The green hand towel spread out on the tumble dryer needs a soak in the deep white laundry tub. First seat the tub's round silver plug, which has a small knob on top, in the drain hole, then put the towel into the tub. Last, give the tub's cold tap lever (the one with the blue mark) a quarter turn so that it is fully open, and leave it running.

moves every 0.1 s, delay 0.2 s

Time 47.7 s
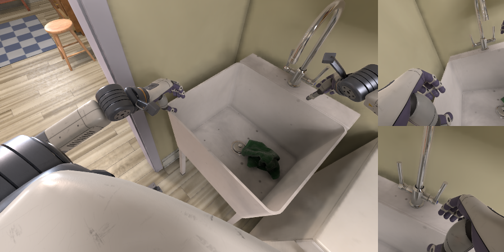C556 R620617368484593534573488567060t515510625i521584626m504585625r488585622l473587609e624569253 L490615348546587518461538416040t515481624i521425626m504425625r487425622l472423609e389606279

R521472530512496497500
R516482527510497495500
R510491521508498494500
R505498514505499495500
R502501507502499497500
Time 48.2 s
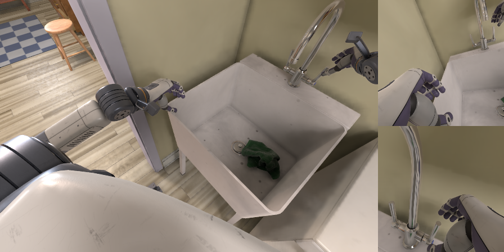C556 R631603384486584552567470568060t515510625i521584626m504585625r488585622l473587609e620566260 L490615348546587518461538416040t515481624i521425626m504425625r487425622l472423609e389606279

hold
hold
hold
R500506500
R501512500
R502521501501500499500
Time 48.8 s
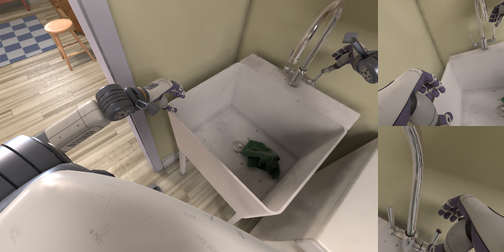C556 R631603386488584553566467568060t515510625i521584626m504585625r488585622l473587609e619566261 L490615348546587518461538416040t515481624i521425626m504425625r487425622l472423609e389606279

R503525501
R501525500
R499520498
R494511494
R490503490
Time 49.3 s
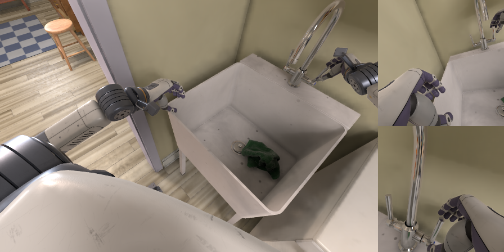C556 R632614386488584554565466567060t515510625i521584626m504585625r488585622l473587609e617571262 L490615348546587518461538416040t515481624i521425626m504425625r487425622l472423609e389606279

R489499488499498498500
R487500488497496497500
R486502488497495497500i499493500
R485503487497494498500i499491500m500499500
R486505487497494497500i499490500m500498500
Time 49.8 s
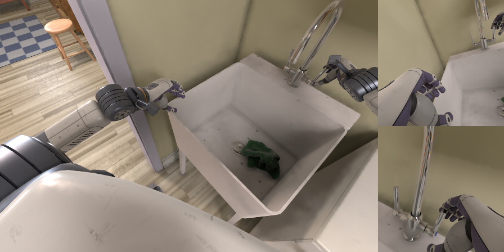C556 R627615381489585552563466570064t515510625i522591625m504586625r488585622l473587609e620573257 L490615348546587518461538416040t515481624i521425626m504425625r487425622l472423609e389606278

R486507487498494497500i499488500m500496500
R487509488498494497500i499487500
R487511488497494497500i499486500m501494499
R488513489497494497500i498487500
R489515489497494497500i498487500m502493499
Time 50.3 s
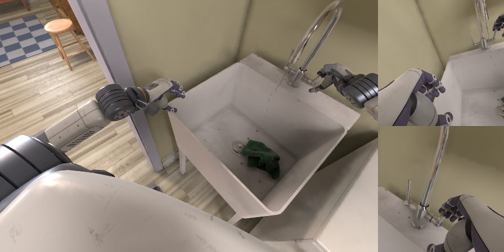C556 R622617376489587548554465577064t515510625i522588625m503588626r488585622l473587609e623573252 L490615348546587518461538416040t515481624i521425626m504425625r487425622l472423609e389606279

R491517490496494497500m502492500
R492518491496493496500i498489499m503491499
R494519492496493496500
R494521493496494496500m502491499
R496522494496495496500i499494500m501491500
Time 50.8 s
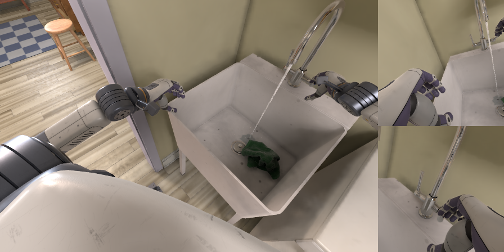C556 R619623372491590543543464583060t515510625i521581625m504587625r488585622l473587609e625573250 L490615348546587518461538416040t515481624i521425626m504425625r487425622l472423609e389606279

R497522495497495496500i499497500m501490500
R498520497i499499500
R498519497497498499500i499500500m500490499
R498519498i499501500m500489499
R499519499496500501500i499501500m500487499
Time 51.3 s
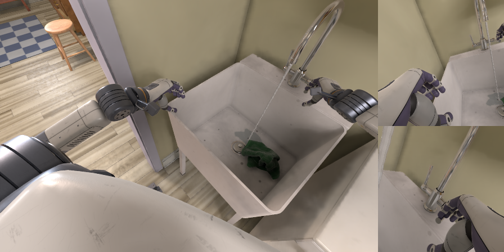C556 R618628371494591542534463586059t515510625i520579625m505587625r488585622l473587609e625575250 L490615349546587519461539417040t515481624i521425626m504425625r487425622l472423609e390606280

R499518499
Ri500501500m500486500
Ri500501500m500485500
R499513499t500487500i500516500m500498502r500512500l500510497
R499504499t500485500i501521500m499503503r500514500l500512496
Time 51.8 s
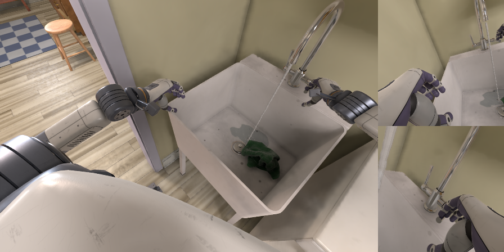C556 R618629371495590542534462586060t515510625i520582625m505588624r488585622l473587609e625576250 L491615349546587519461539417040t515481624i521425626m504425625r487425622l472423609e390606280

R499489499i501515499m499505502r500511499
R500472499i501503500m499506502l500504498
R501462490i500498500m500506500r500502500
R501468472m500506499
R502479460m500504498
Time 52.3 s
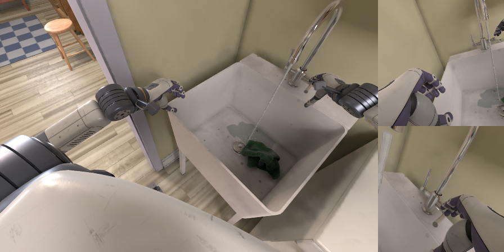C556 R617621369494592539534465587088t515495625i521601625m504594627r488599621l473599605e626570248 L490615348546587518461538416040t515481624i521425626m504425625r487425622l472423609e389606278

R504485456
R504488456
R502489456
R501490459
R501490464
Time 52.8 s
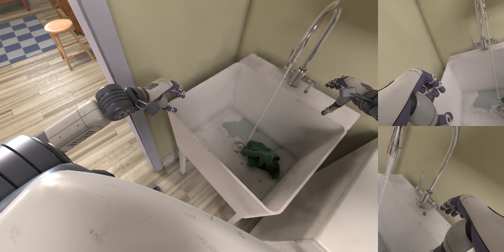C556 R619612348494592539534465587090t515495625i521599625m504599625r488600622l473599605e635564231 L490615348546587518461538416040t515481624i521425626m504425625r487425622l472423609e389606279

R502492472
R501495480e503491479
R501497488
R500499495
hold
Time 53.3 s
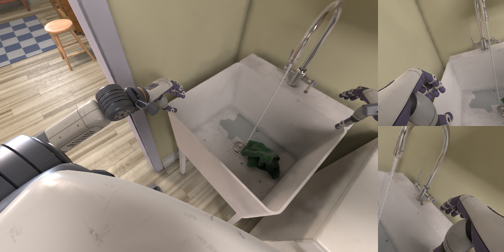C556 R619608333494592539534465587090t515495625i521599625m504599625r488600622l473599605e638561215 L490615348546587518461538416040t515481624i521425626m504425625r487425622l472423609e389606279

hold
hold
R500500500
hold
hold
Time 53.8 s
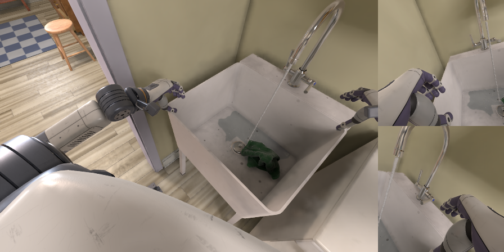C556 R620608332494592538534466588090t515495625i521599625m504599625r488600622l473599605e638560213 L490615348546587518461538416040t515481624i521425626m504425625r487425622l472423609e389606279

hold
hold
hold
hold
hold
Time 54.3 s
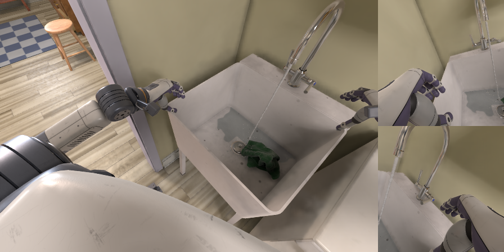C556 R620608332494592538534466588090t515495625i521599625m504599625r488600622l473599605e638560213 L490615348546587518461538416040t515481624i521425626m504425625r487425622l472423609e389606279

hold
hold
hold
hold
hold
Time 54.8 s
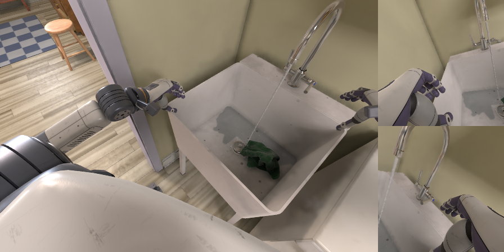C556 R620608332494592538534466588090t515495625i521599625m504599625r488600622l473599605e638560213 L490615348546587518461538416040t515481624i521425626m504425625r487425622l472423609e389606279

hold
hold
hold
hold
hold
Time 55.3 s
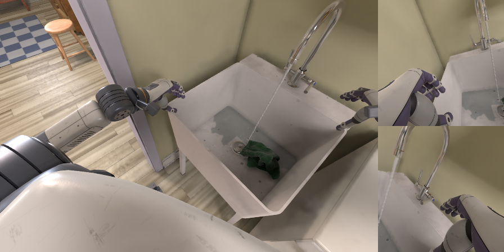C556 R620608332494592538534466588090t515495625i521599625m504599625r488600622l473599605e638560213 L490615348546587518461538416040t515481624i521425626m504425625r487425622l472423609e389606279

hold
hold
hold
hold
hold
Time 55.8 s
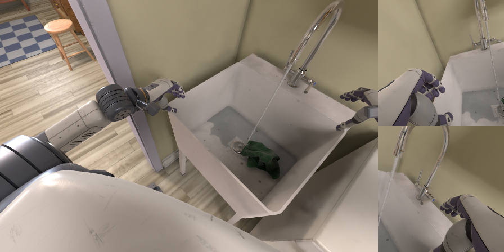C556 R620608332494592538534466588090t515495625i521599625m504599625r488600622l473599605e638560213 L490615348546587518461538416040t515481624i521425626m504425625r487425622l472423609e389606279

hold
hold
hold
hold
hold
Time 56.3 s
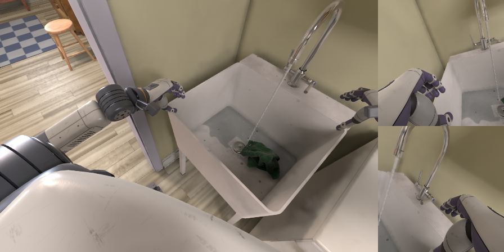C556 R620608332494592538534466588090t515495625i521599625m504599625r488600622l473599605e638560213 L490615348546587518461538416040t515481624i521425626m504425625r487425622l472423609e389606279

hold
hold
hold
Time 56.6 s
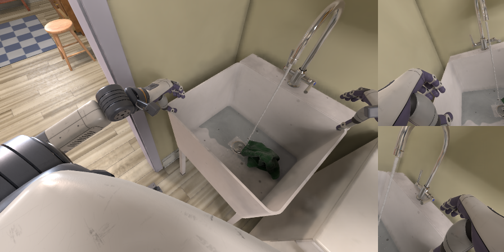C556 R620608332494592538534466588090t515495625i521599625m504599625r488600622l473599605e638560213 L490615348546587518461538416040t515481624i521425626m504425625r487425622l472423609e389606279

hold
hold
hold
hold
hold
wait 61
done
